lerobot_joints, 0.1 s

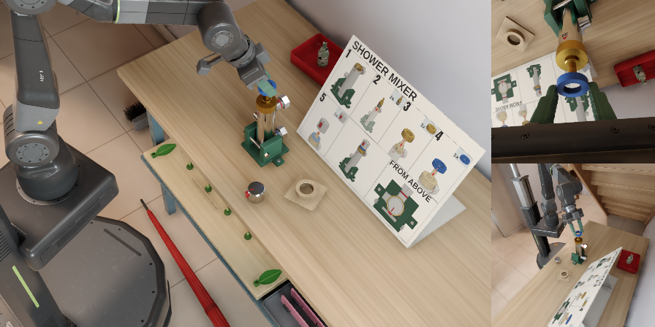R joints 38 21 85 0 45 0, 448 -392 243, 38 -31 -87, 62 78 0, 40. Torso joints 401. Camera -406 -968 1368, 47 35 -81, 60 -80 0
{"j1.pos": 38.4, "j2.pos": 20.5, "j3.pos": 84.8, "j4.pos": -0.3, "j5.pos": 45.4, "j6.pos": 0.2, "grip.pos": 37, "t1.pos": 401.5}

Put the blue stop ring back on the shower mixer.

{"j1.pos": 38.4, "j2.pos": 21.0, "j3.pos": 85.6, "j4.pos": -0.2, "j5.pos": 44.2, "j6.pos": 0.1, "grip.pos": 28, "t1.pos": 401.5}
